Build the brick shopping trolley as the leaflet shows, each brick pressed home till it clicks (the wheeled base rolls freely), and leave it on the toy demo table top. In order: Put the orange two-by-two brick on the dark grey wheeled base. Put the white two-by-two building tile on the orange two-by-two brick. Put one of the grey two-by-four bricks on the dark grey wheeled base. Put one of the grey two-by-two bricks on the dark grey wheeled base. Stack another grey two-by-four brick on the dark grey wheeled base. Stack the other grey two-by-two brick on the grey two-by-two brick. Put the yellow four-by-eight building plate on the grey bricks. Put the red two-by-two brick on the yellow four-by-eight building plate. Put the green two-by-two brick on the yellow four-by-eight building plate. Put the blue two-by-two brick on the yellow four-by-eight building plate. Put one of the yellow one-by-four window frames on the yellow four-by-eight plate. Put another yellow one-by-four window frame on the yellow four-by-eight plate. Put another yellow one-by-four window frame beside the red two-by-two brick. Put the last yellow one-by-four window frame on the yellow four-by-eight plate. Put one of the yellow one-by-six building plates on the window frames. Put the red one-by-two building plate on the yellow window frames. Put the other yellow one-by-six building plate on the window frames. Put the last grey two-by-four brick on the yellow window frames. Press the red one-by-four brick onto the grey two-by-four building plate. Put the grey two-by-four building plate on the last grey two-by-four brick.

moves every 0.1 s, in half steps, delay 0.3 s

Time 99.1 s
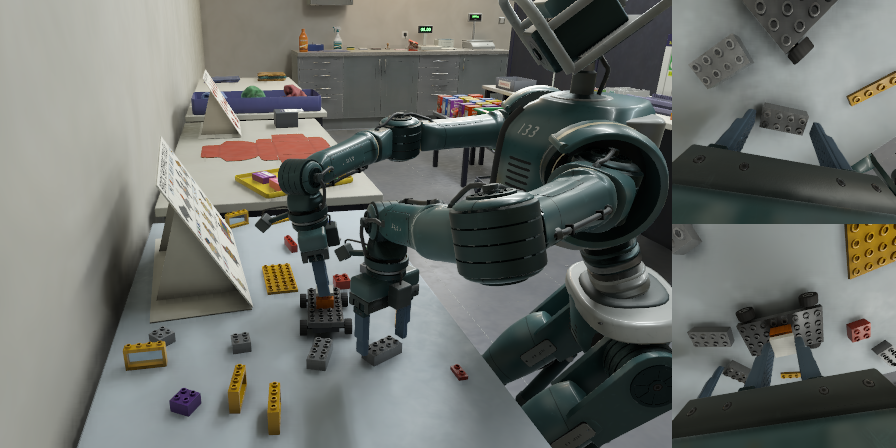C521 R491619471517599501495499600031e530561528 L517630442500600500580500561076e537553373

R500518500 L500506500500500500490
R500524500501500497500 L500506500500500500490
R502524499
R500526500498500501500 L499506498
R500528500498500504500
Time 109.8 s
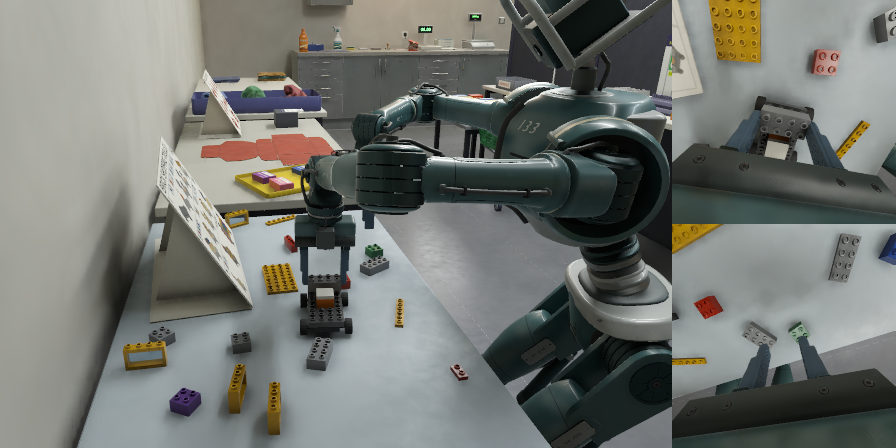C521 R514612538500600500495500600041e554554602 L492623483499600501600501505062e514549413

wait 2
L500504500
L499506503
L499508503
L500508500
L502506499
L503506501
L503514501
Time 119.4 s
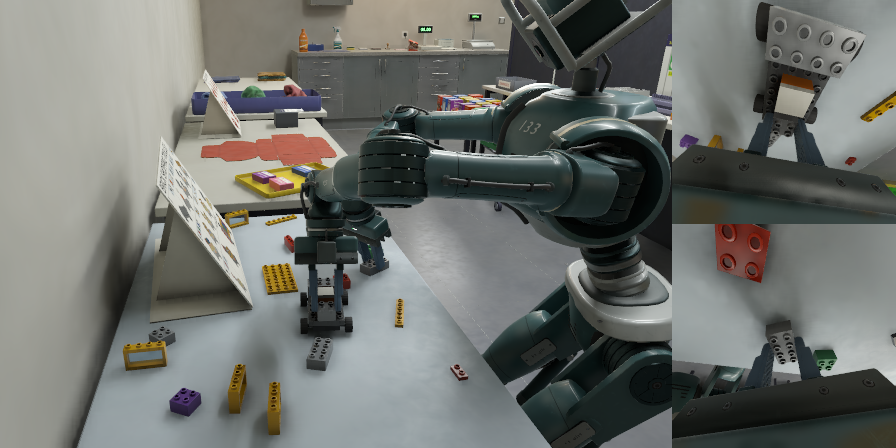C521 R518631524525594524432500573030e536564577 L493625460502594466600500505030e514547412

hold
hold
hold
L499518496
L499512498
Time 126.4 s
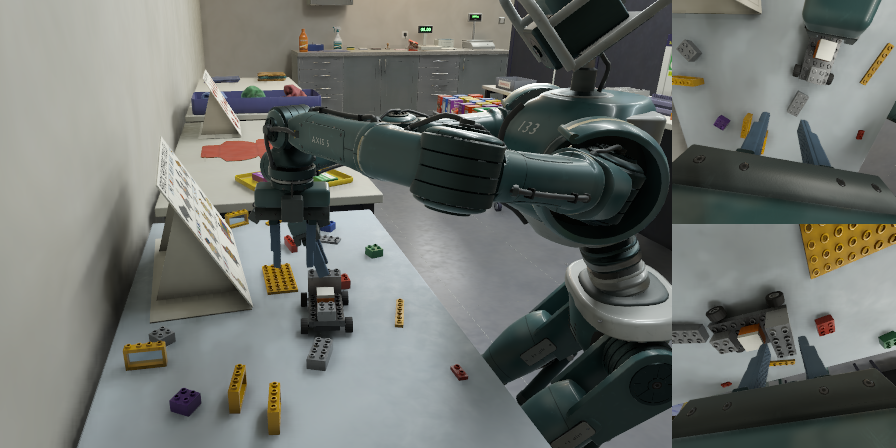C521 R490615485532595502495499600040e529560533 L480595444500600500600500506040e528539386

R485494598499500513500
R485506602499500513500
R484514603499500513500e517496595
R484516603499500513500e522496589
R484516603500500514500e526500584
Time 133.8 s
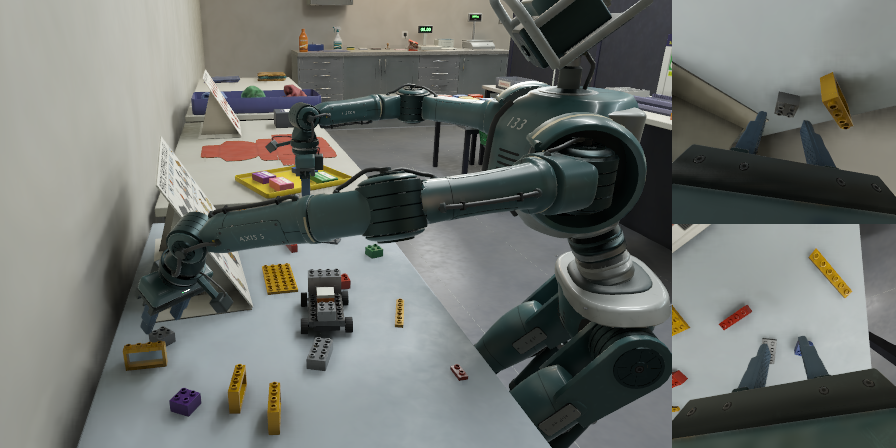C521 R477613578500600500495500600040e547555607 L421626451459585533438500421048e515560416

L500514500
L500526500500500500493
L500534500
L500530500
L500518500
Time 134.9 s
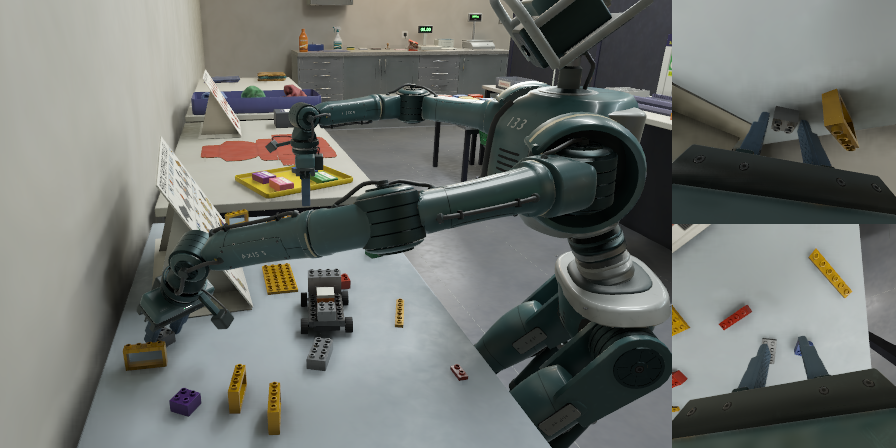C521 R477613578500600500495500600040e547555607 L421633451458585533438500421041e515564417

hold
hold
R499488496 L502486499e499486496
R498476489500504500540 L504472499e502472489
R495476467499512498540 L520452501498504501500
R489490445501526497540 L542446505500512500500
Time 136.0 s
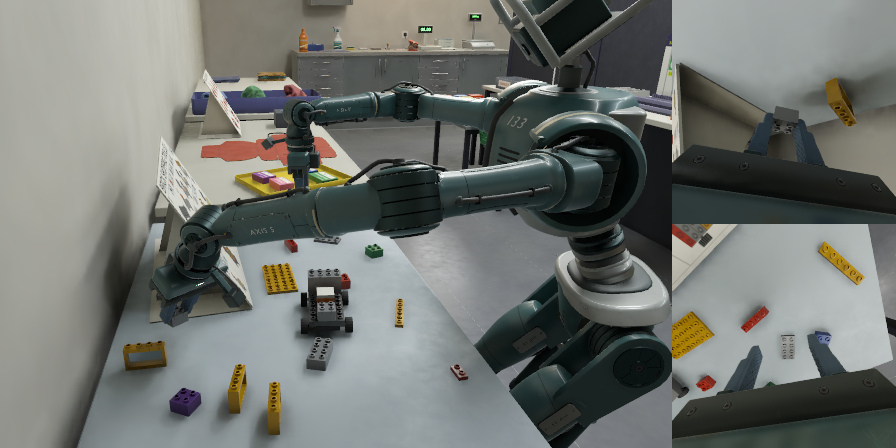C521 R475610567503600499516500599069e541554600 L430622452461585536431500427030e519554406

R479530395493576493500 L607490514501542497500
R479526398494576495500 L607490514499540498500
R479526398492574496500 L608490513500540500500
R479530405493562497500 L610488512500542500500e542500462
R483534422494544499500 L604488511499540498500e536496471
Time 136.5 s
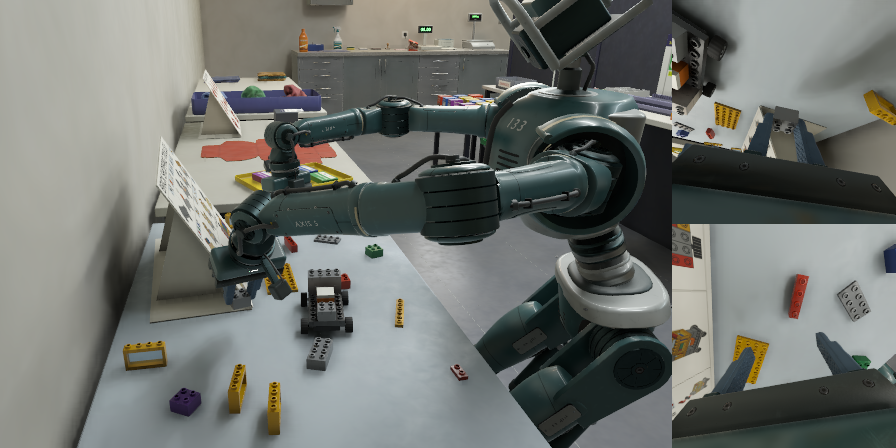C521 R470619539508599491576500565086e531560580 L458616456477585548410500457030e531550390

R489534452497524499500 L594494510499532498500
R495530479 L579504509501522497500
R498514494 L549514505
L526520502500504500500
L508516502
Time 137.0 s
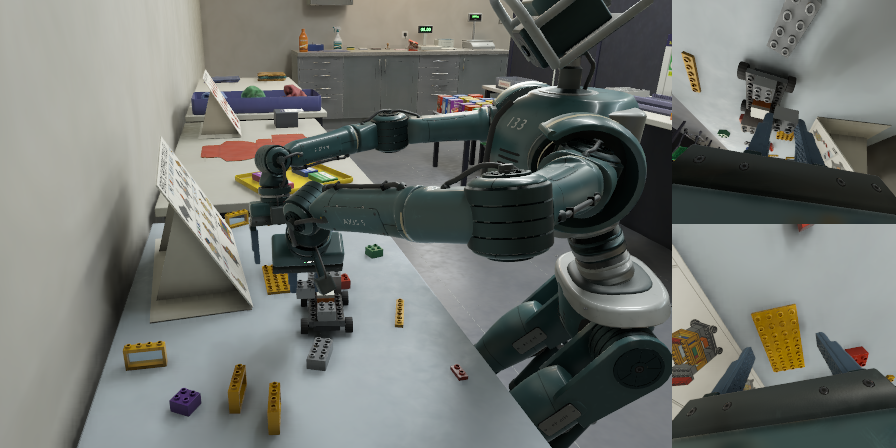C521 R465627517505598483597499522086e528565563 L486613459494585552401499490030e542550380

R498500501 L503506501
hold
hold
hold
hold
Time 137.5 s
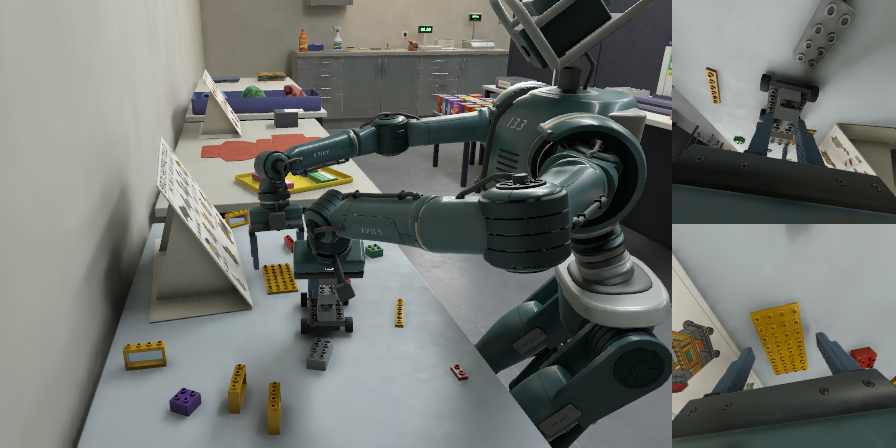C521 R465629516504598483598500522086e528566562 L493616460497585553400500495030e545551378

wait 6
R499510498500502500500 L497508499502500499500
R499520498500502500487 L496514498
R499526498 L496514498502500499500
R499524498500500500460 L500510500
R500514500500500500460 L503506501
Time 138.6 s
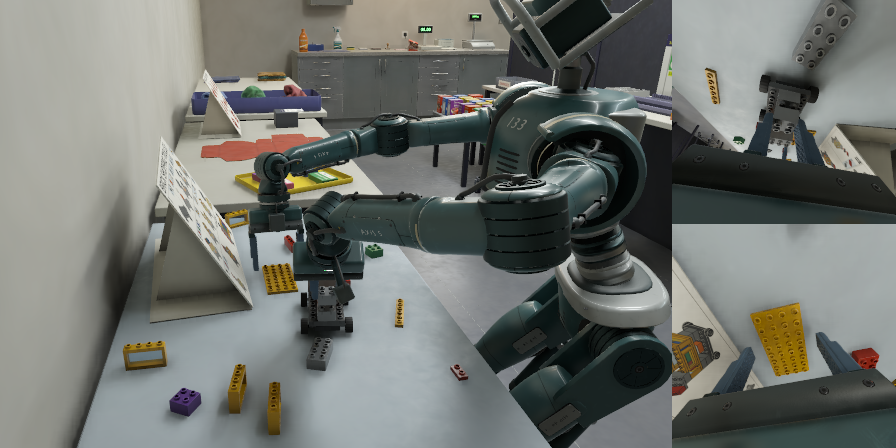C521 R465630516504598483598500521086e528566562 L493617460497585553400500495030e545552378

R500504500500500500460 L504506499
R500502500500500500490 L503512501
R500502500500500500490 L501520502
R500502500500500500490 L501526502
L502530499
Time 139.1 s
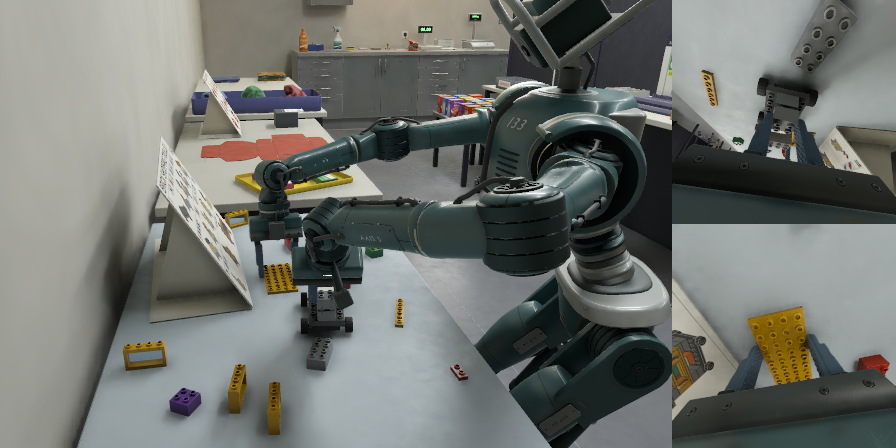C521 R465634516504598483598500521063e528569560 L493619460497584554400500494030e545552378

L501532497493500500500
L499534496488500501500
L499534496490500500500
L501534494494500499500
hold
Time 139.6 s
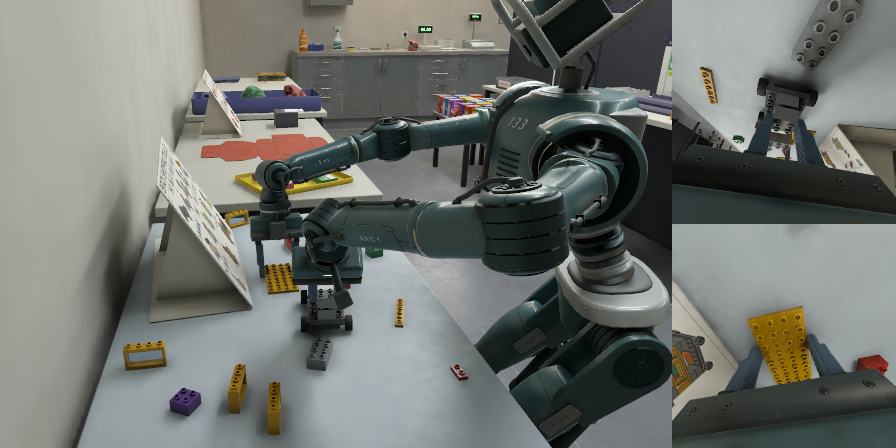C521 R465634516504598483598500521063e528569560 L493619461497584555400500494030e544553379

hold
hold
hold
R496502498
R493504497
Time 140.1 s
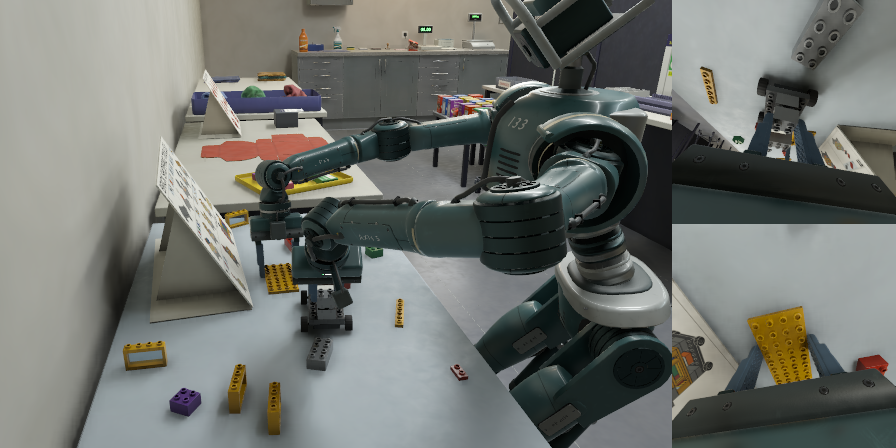C521 R465634516504598483598500521063e528569560 L493619461497584555400500495030e544553379

hold
hold
hold
hold
L502524492496500501500
L502516492
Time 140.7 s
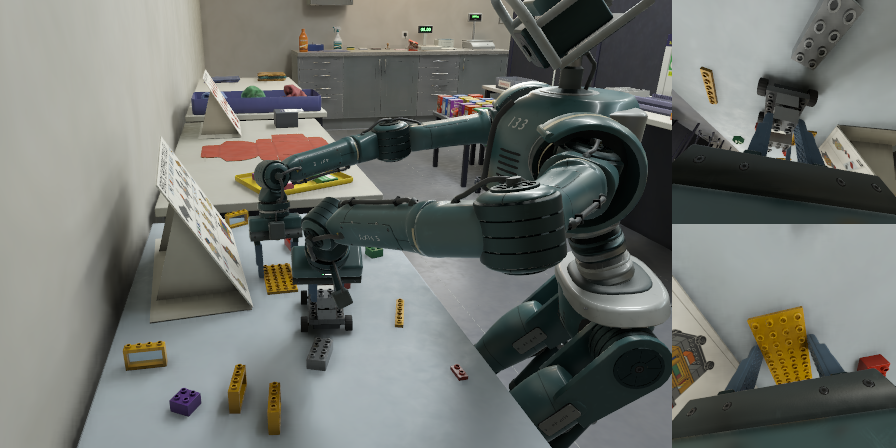C521 R465634516504598483598500521063e528569559 L493619461497584555400500495030e544553379

L501508494497500499500
L502502496
L501498497500500500500
L502494499
L500496500
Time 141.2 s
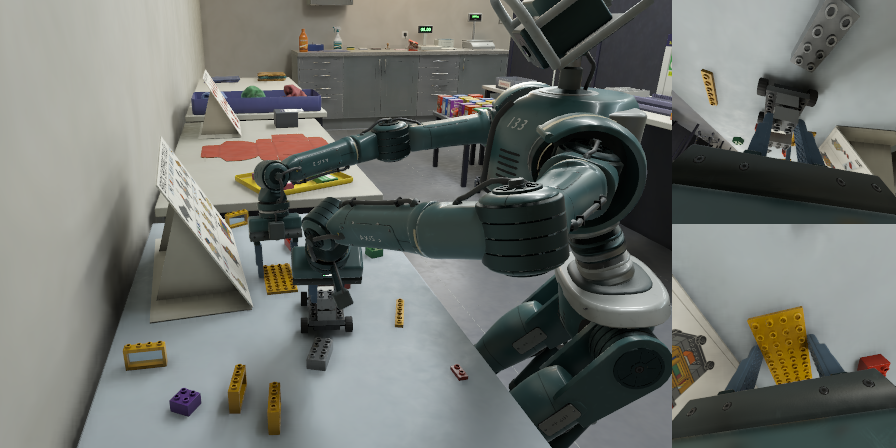C521 R465634516504598483598500521063e528569559 L493619460497584554400500494030e544553378

hold
L498506501
L500508500
L502506499
L503506501
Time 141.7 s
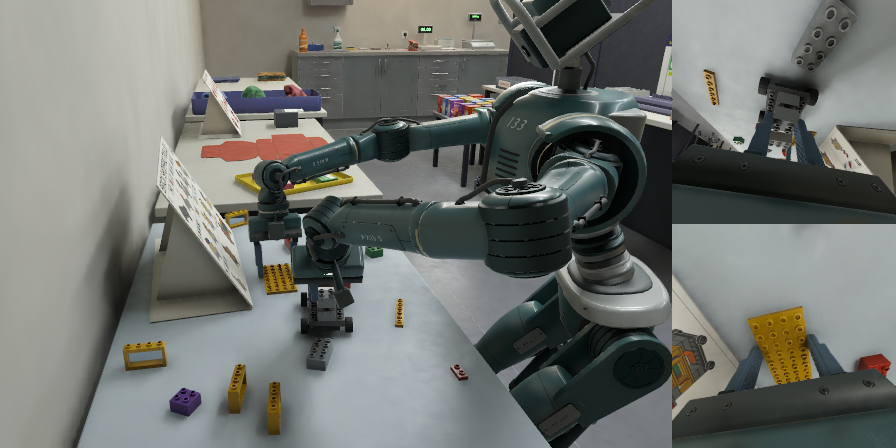C521 R464634516504598483598500521063e528569559 L493618460497584554400500494030e545553378

L501512502
L499518503499500498500
L501524502e490500507
L500526500e492498506
L499524498494500499500
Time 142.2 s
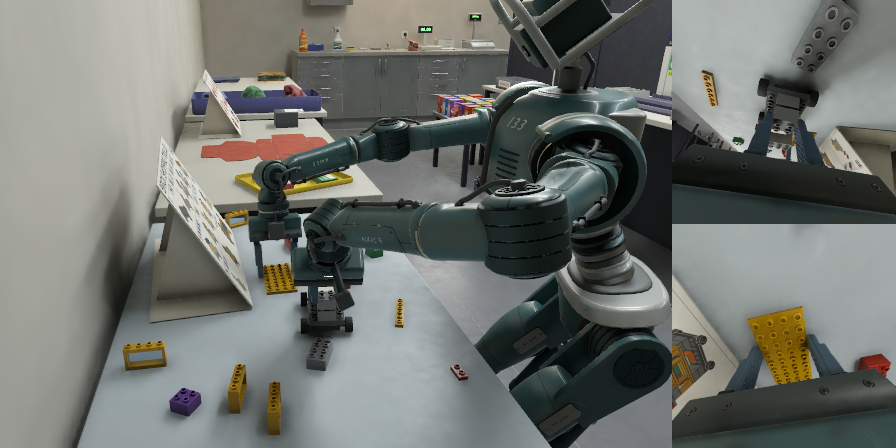C521 R464634516504598483598500521063e528569559 L493619460497584554400500494030e545553378

L498526497490500500500
L499526496492500498500
L499526496497500499500
hold
hold
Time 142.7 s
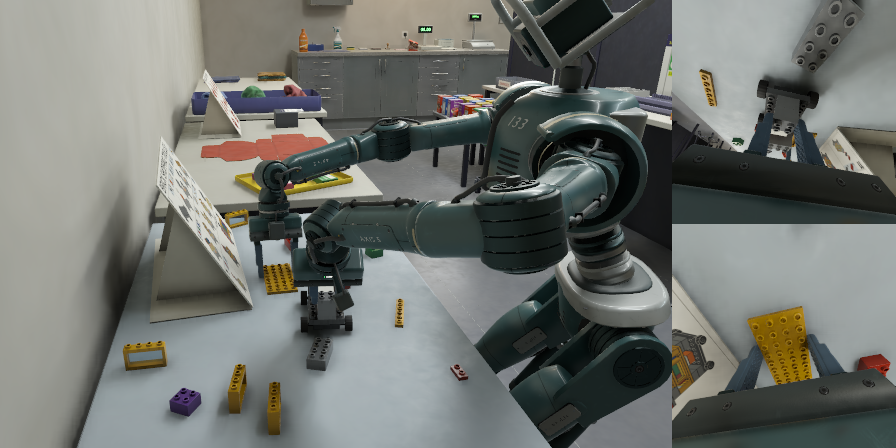C521 R465634516504598483598500521063e528569559 L493620461497584554400500494030e543552379

hold
L501518497497500499500
L499512498
L500506500500500500500
L498502501500500500510
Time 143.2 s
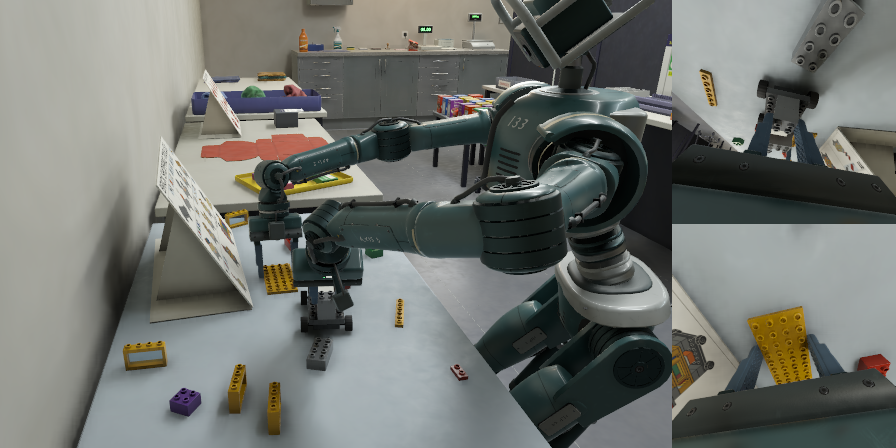C521 R465634516504598483598500521063e528569559 L493620461497584554400500495030e544552379

L498500501
hold
L500500500
R500502500 L500498500
R500490500 L500488500
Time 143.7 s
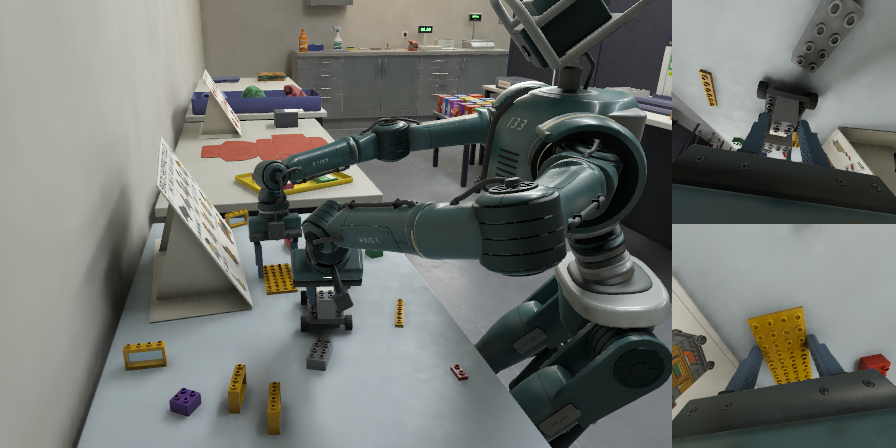C521 R465634516504598483598500521063e528569559 L493620461497584554400500495040e544553379

R501474497 L502470499
R503450491500502500500 L513448501497504499500
R506432481500504500500 L527432504493512500500
R519424468500506500500 L549430508482526502500
R532426454500506500500 L568438511472538502500e489460512
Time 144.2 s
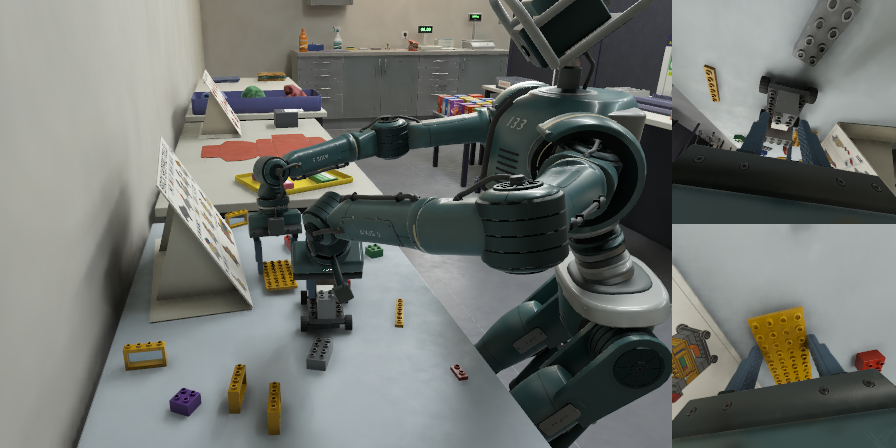C521 R465630515504599483598500521063e528567560 L493615461498584554400500495040e544552378

R548440443500508500500 L582444514469546504500e484454519
R562460438500508500500 L587448513468548507500e481454525
R571478434500508500500 L589450514468550510500e480452528
R574492435499510498500 L588448515469548511500e479446534
R576502434499510498500 L585446514471548515500e481440540
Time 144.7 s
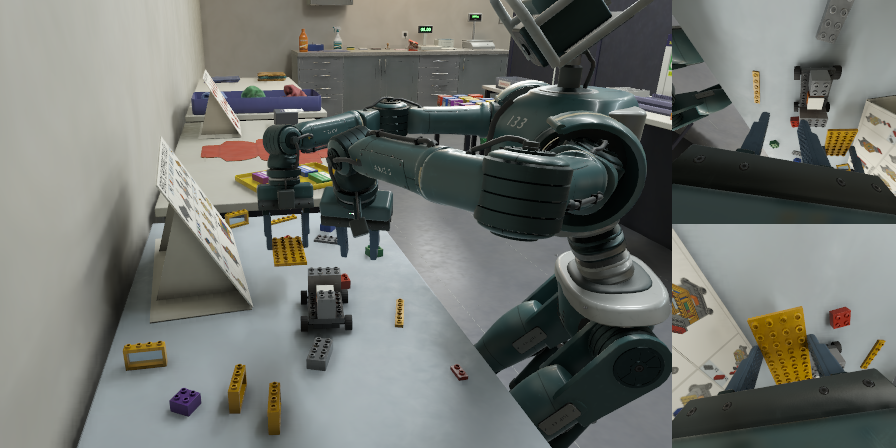C521 R473612504502599483599500515063e528558563 L510598464509593535403499526040e544543380

R572506431500508500500 L581444515472548516500
R564510437500506500500 L573446515479540515500
R554510444499504498500 L562452513486530512500
R538508460 L546464510492516506500
R525506473500502500500 L530476509498506501500
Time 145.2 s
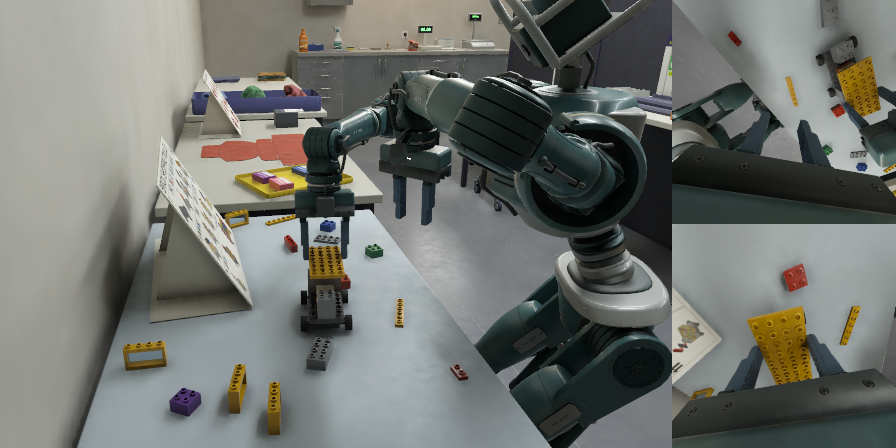C521 R493611486501599483600500507063e528555562 L532583468504600505424500565040e539528389

R511504488 L515490504
hold
hold
hold
hold
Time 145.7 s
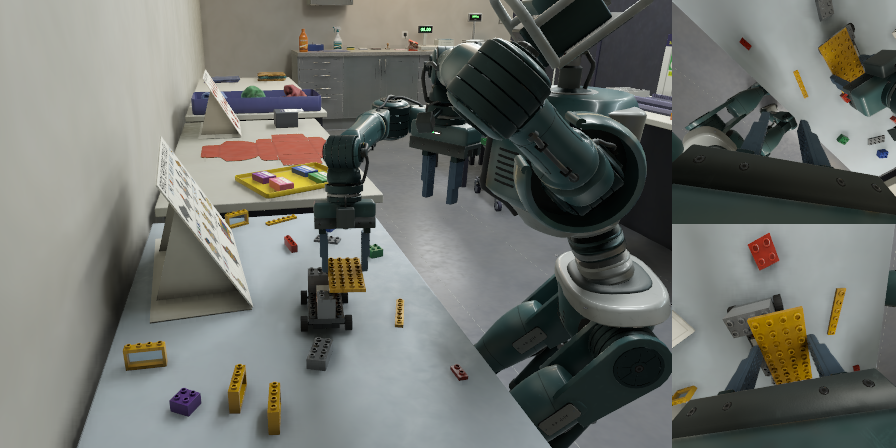C521 R500613478501598483600500505063e527556557 L541576470499600500432500573040e539520395

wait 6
R503498501
hold
hold
hold
hold
hold
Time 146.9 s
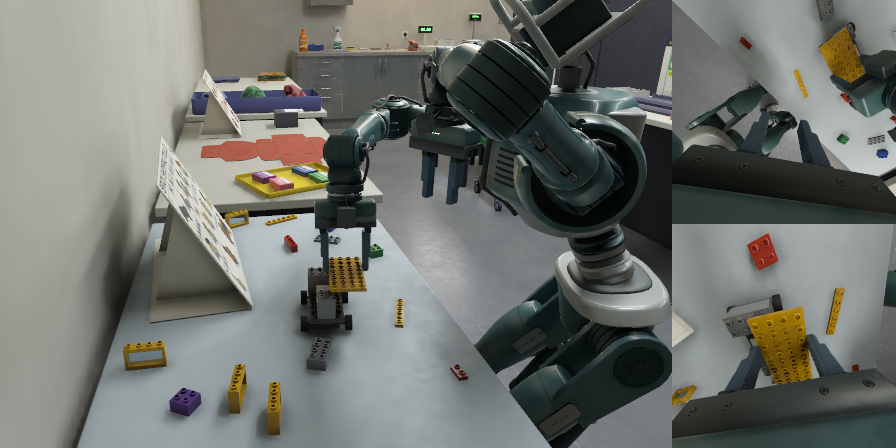C521 R500613478501598482600500505063e527556558 L541576470500600500432500573040e539520394

hold
R490502500
R478504500500498500500
R467506501
R461508500
R464508500
R474508498
R486508500
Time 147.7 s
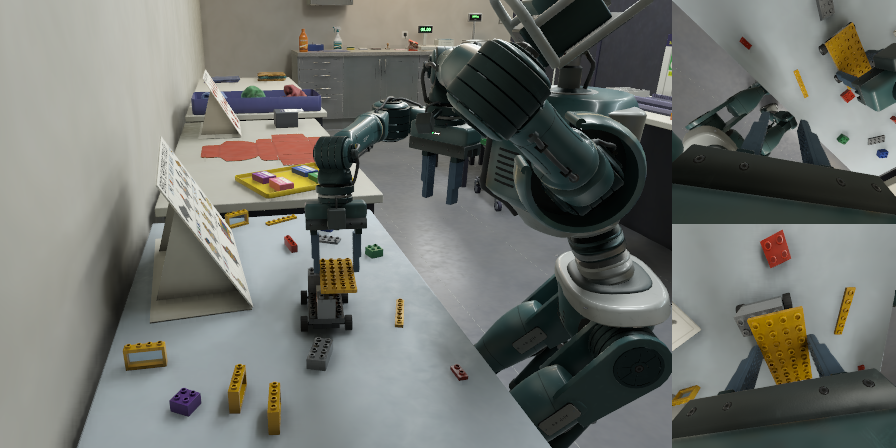C521 R495613478501598483600500506063e527556556 L541576470500600500432500573040e539520394

R496508501
R500506500
R503506501
R502516499 L500500500
R502528499
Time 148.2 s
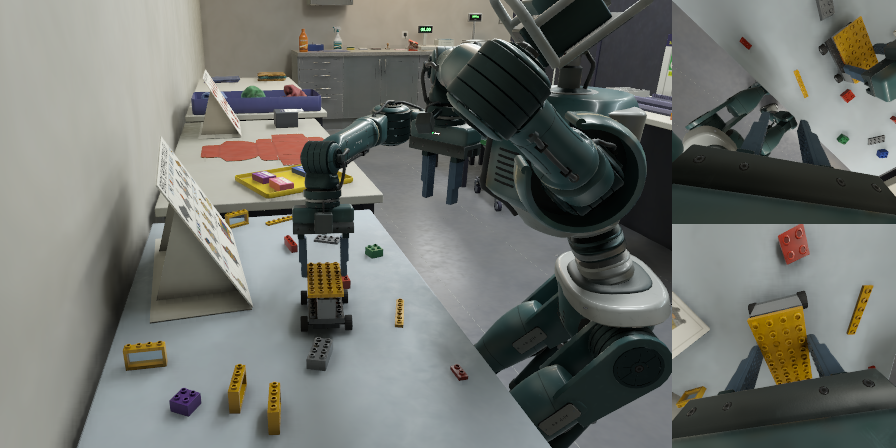C521 R490615478501598482600500506063e527558553 L541576470500600500432500573040e539520394

R502540499498500501500
R502548499
R500552500503500501500
R498554501508500502500
R501554504
